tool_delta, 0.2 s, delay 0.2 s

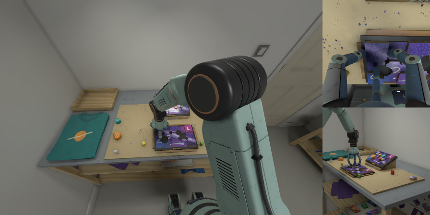R -10 630 365, 1 100 1, 90 0 -44, 53, tips 0 -36 147, 32 19 147, -27 16 146. Base. Camera 678, 0 74 68, 100 0 0

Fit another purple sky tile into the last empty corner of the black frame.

R500498501500500500485t500504499i496495499m500500500 B500500500
